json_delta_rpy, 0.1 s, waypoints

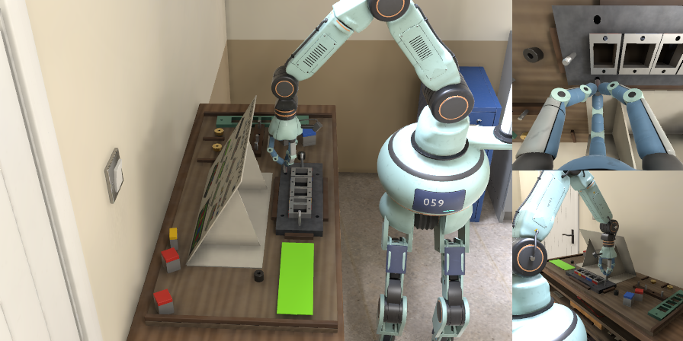R 49 -450 83, 0 0 -100, 87 -50 0, 5, tips 0 -10 146, 9 5 146, -10 6 146. Base. Camera 1689 -372 1165, -82 -8 -56, -8 100 -3

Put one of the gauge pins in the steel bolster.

{"arm": {"position": {"x": -1.6, "y": 1.4, "z": -7.1}, "rotation": {"roll": 0.0, "pitch": 0.0, "yaw": -0.1}, "grip": 0.00, "thumb": {"thumb_x": 0.0, "thumb_y": 7.4, "thumb_z": -3.7}, "index": {"index_x": -10.0, "index_y": -5.0, "index_z": -6.0}, "middle": {"middle_x": 10.8, "middle_y": -5.9, "middle_z": -5.8}}, "base": {"forward": -0.2, "left": 0.1, "turn_left": 0.0}}
